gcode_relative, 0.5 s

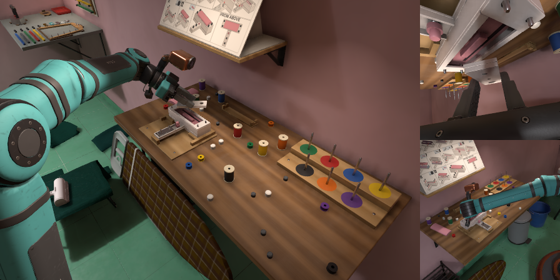R 702 326 101, 55 -58 -60, 72 69 0, 33. Camera 214 -334 588, 51 59 -63, 74 -67 -3

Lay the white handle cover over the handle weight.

G91 G1 X-58.2 Y0.3 Z-4.1 A0.0 B-0.4 C20.8 S27.3
